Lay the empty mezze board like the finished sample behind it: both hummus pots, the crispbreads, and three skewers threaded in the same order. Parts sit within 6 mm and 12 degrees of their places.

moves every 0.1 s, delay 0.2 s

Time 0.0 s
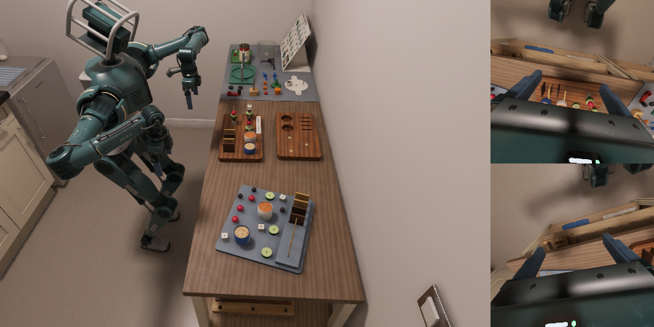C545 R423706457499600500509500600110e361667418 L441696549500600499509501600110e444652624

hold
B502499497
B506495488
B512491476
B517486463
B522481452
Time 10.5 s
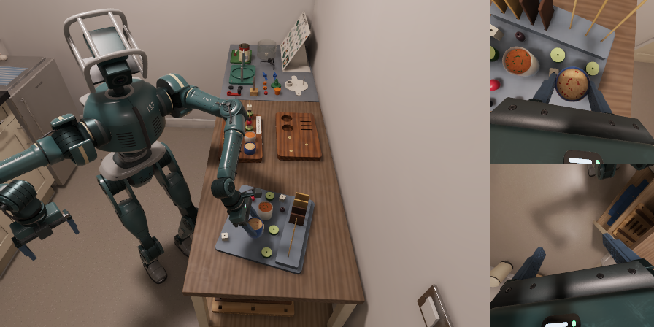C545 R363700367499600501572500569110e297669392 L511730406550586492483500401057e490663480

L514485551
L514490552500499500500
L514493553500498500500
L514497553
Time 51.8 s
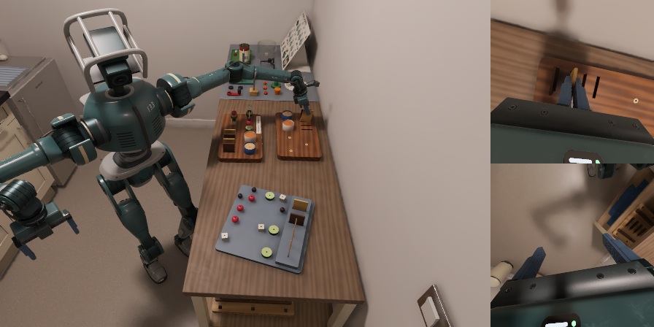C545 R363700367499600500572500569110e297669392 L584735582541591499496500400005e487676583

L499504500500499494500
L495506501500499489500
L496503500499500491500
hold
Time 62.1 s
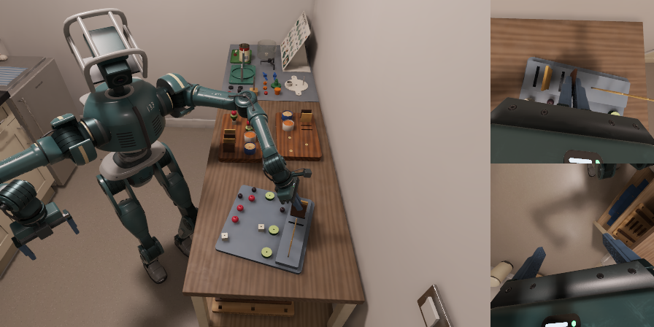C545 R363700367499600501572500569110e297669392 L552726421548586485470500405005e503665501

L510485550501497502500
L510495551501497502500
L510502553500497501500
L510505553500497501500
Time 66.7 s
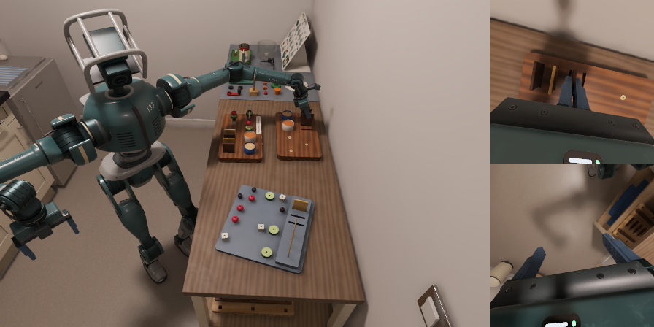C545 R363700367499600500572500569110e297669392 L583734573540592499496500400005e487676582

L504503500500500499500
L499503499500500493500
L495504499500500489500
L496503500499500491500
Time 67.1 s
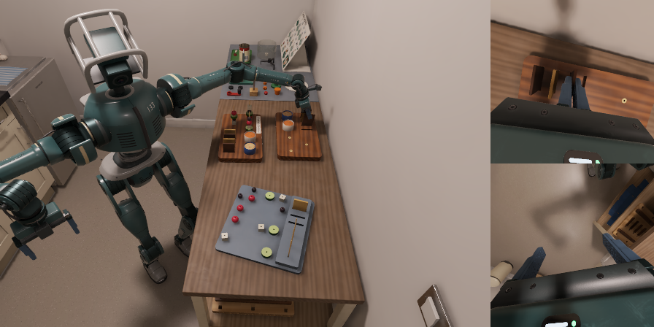C545 R363700367499600500572500569110e297669392 L585735573540592499496500400005e489676581

hold
L500500500500500500500
L500500500
L500501500
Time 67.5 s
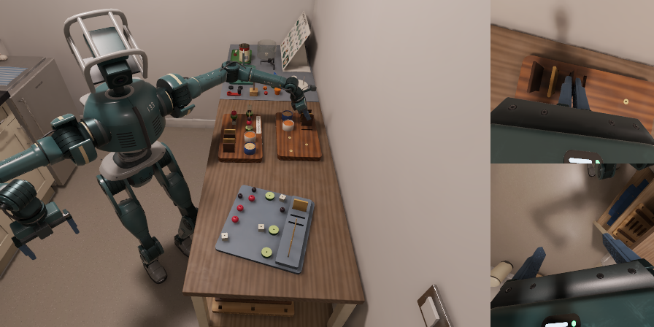C545 R363700367499600500572500569110e297669392 L584736573551586498496500400005e483678587

L500505500
L499509500
L499509500
L499507500
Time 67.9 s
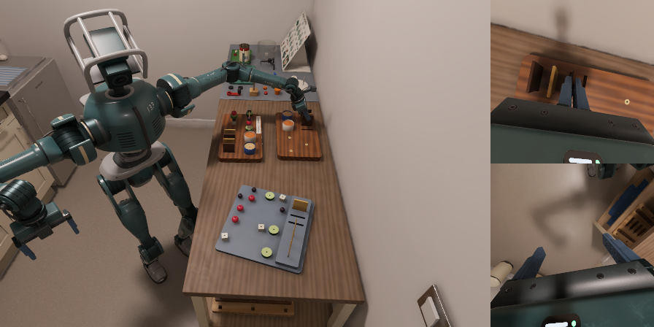C545 R363700367499600500572500569110e297669392 L584737573550586498496500400005e483678587

L500504500
hold
hold
L500501500500500500513
hold
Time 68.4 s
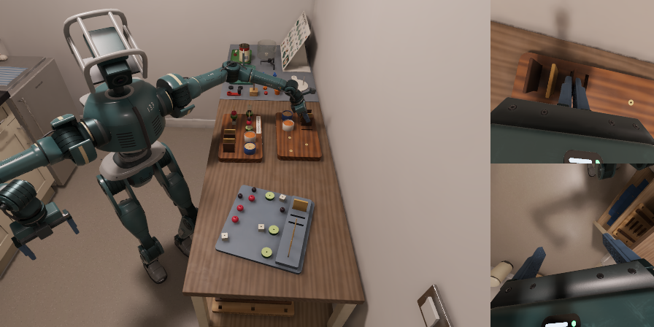C545 R363700367499600500572500569110e297669392 L583740573550586498496500400005e483678586

hold
hold
L500498500
L500490500
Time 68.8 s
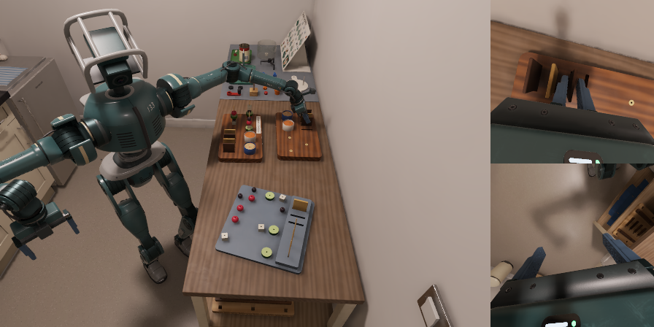C545 R363700367499600500572500569110e297669392 L583740573550586499496500400018e483678586

L500480499
L499472497
L499470493
L497478480500501500500
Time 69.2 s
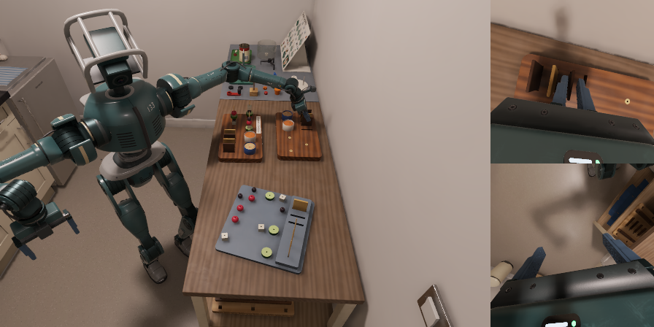C545 R363700367499600500572500569110e297669392 L583736573550586498496500400018e482678587

L494488467500502500500
L491494456500503500500
L490495450500503500504
L489497447500503500500
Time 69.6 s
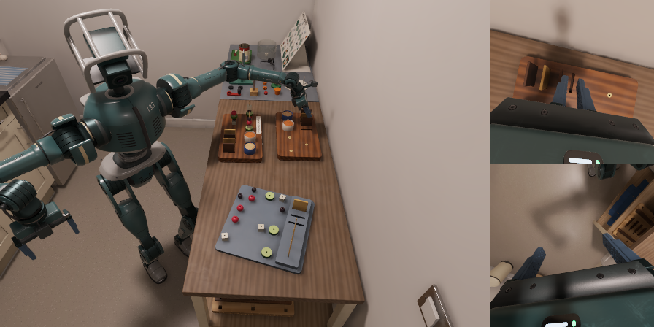C545 R363700367499600500572500569110e297669392 L582726565550586498495500400018e482678587

L489499447500503500500
L489500446500503501500
L490500447500503501500
L490500447500503500500
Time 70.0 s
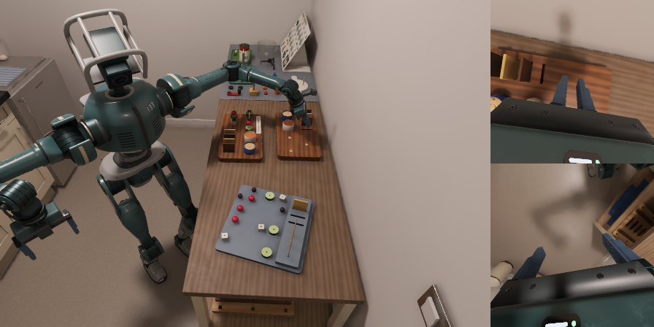C545 R363700367499600500572500569110e297669392 L577725542551586495490501400018e486676584

L489500447500503500500
Re500501500 L489500447500503500500e517489476
L490500447500503500500
L490499447499503500500
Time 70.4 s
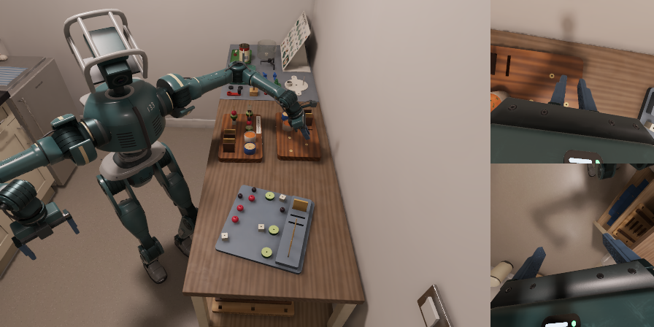C545 R363700367499600500572500569110e297669392 L573725519550586494486501401022e493673576

L489501448500503500500
L490500448500503500500
L490500448499503500500e514489464
L489500447499503500500
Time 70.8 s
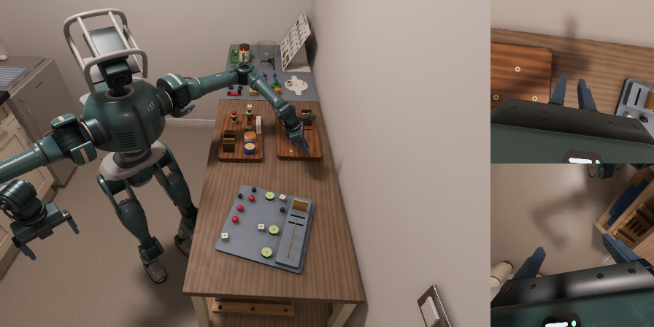C545 R363700367499600500572500569110e297669392 L568725496550586491482501402022e500669563

L489499447500503500500
L489500447500503500500
L490500447500503500500
L490500447500503500500
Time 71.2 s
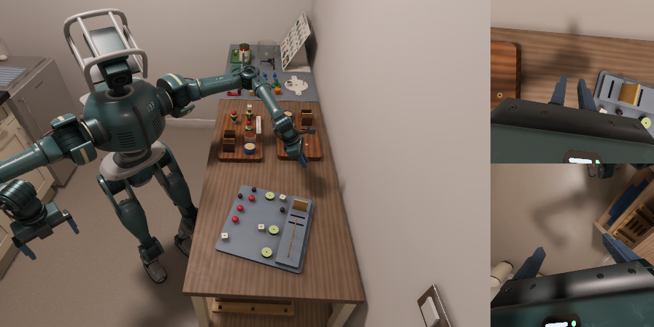C545 R363700367499600500572500569110e297669392 L564725473549586489477500403022e506665546

L490500447500503500500
L490502449500504500500
L490504452499504500500
L493509466
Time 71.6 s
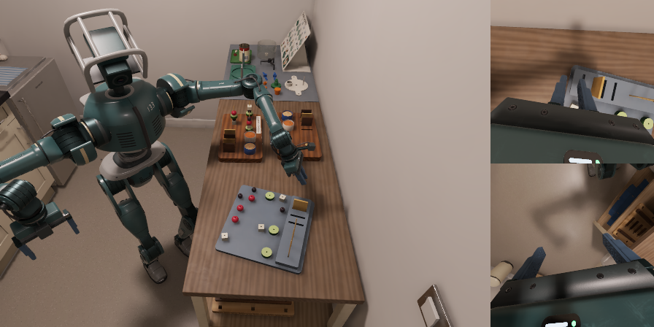C545 R363700367499600500572500569110e297669392 L560725452549586487474500404022e508664526

L496512481e497503479
L499509493
hold
hold
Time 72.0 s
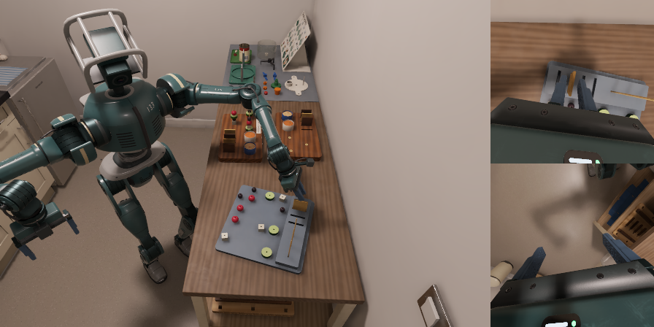C545 R363700367499600500572500569110e297669392 L556728434548587485470500405022e506666512

L500500500
L500501500
L500506500
L501511500500500500497
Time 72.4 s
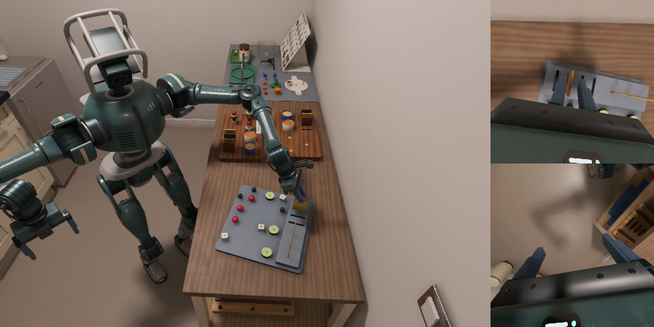C545 R363700367499600500572500569110e297669392 L556729434548586485470500405022e506666512

L501515500
L500516500
L500514500500500500497
L500512500
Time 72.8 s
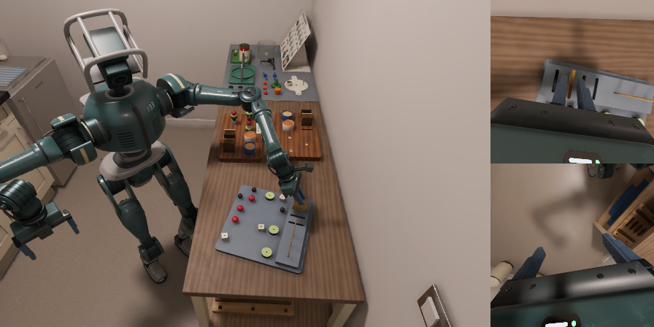C545 R363700367499600500572500569110e297669392 L556734434548586485470500405019e506668511

L499507500
hold
L500500500
L500500500500500500497
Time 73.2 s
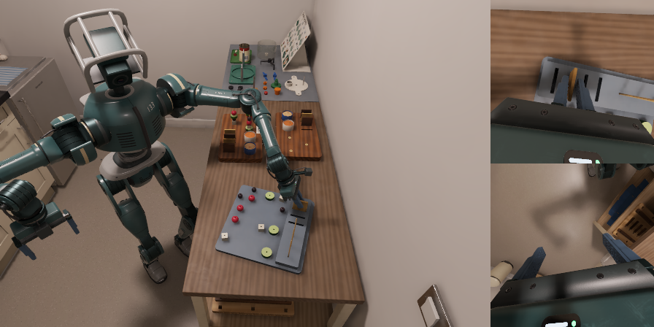C545 R363700367499600500572500569110e297669392 L556738434548586485470500405016e506671510

hold
L500500500500500500497
hold
L500500500500500500497
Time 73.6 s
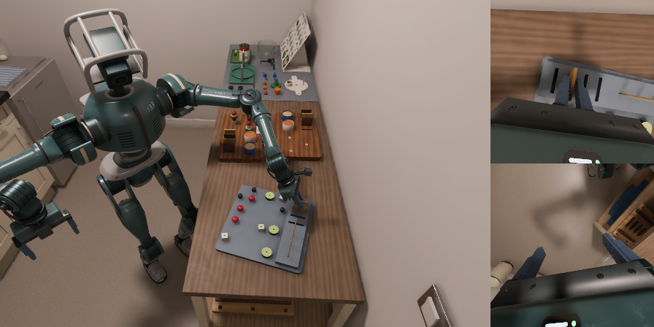C545 R363700367499600500572500569110e297669392 L556738434548586485470500405009e506671510

hold
hold
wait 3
L500491500
L501482501
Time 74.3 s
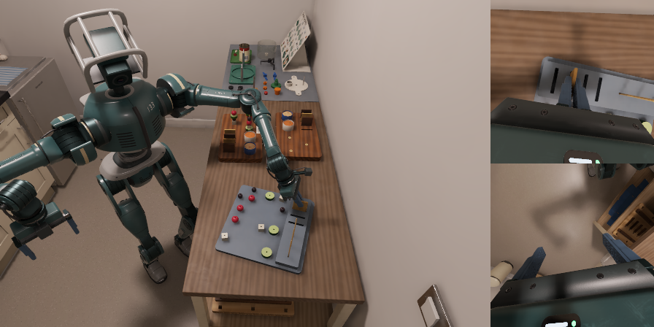C545 R363700367499600500572500569110e297669392 L556738434548586485470500405005e506671510

L501477505
L502478513500499500500
L506479528500498501500
L509481543501497501500
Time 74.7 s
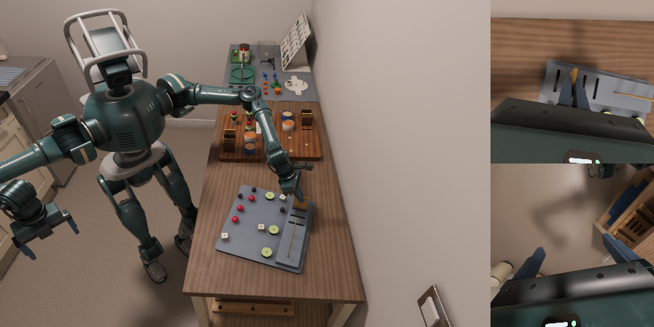C545 R363700367499600501572500569110e297669392 L556731435548586485470500405005e506668512

L510485551501497501500
L510489553500497501500
L510493555500497502500e497497546
L510496555501496502500
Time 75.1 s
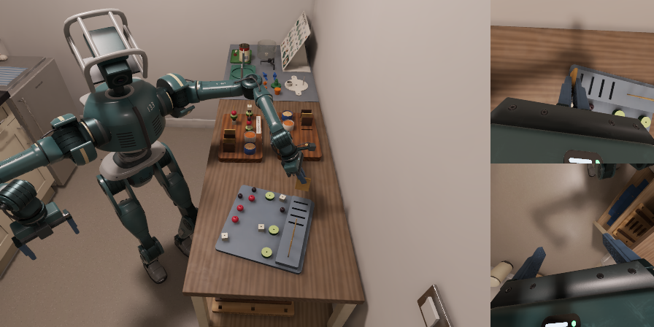C545 R363700367499600501572500569110e297669392 L560723454547587487474500403005e508664528

L510499555501496502500
L511501555500497502500
L511501555500497501500
L510500555501496501500
